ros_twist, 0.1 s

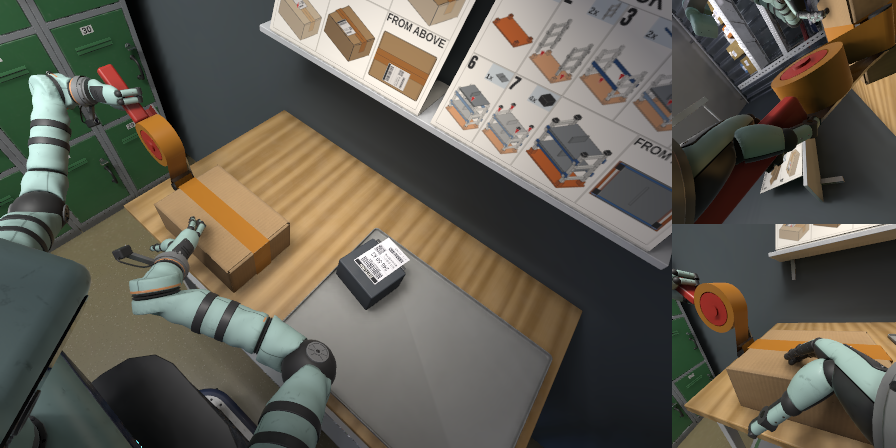R 356 277 117, 8 79 -61, 100 -5 6, 81, tips 13 -11 103, 18 89 104, 5 90 106. L 521 547 251, 95 -26 -15, 17 88 -43, 0, tips 69 -38 84, 16 -27 71, 5 -27 68. Base. Camera 214 -205 793, 50 30 -82, 64 -76 11

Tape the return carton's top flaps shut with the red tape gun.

right_twist: {linear: {x: 0.000, y: 0.000, z: 0.000}, angular: {x: 0.00, y: 0.00, z: 0.00}}
right_gripper: {position: 0.072}
right_thumb: {thumb_x: 0.000, thumb_y: 0.000, thumb_z: 0.000}
right_index: {index_x: 0.000, index_y: 0.000, index_z: 0.000}
right_middle: {middle_x: 0.000, middle_y: 0.000, middle_z: 0.000}
left_twist: {linear: {x: 0.000, y: 0.000, z: 0.000}, angular: {x: -0.11, y: 0.11, z: 0.09}}
left_gripper: {position: 0.000}
left_thumb: {thumb_x: 0.000, thumb_y: 0.000, thumb_z: 0.000}
left_index: {index_x: 0.000, index_y: 0.000, index_z: 0.000}
left_middle: {middle_x: 0.000, middle_y: 0.000, middle_z: 0.000}
cmd_vel: {linear: {x: 0.000, y: 0.000}, angular: {z: 0.00}}
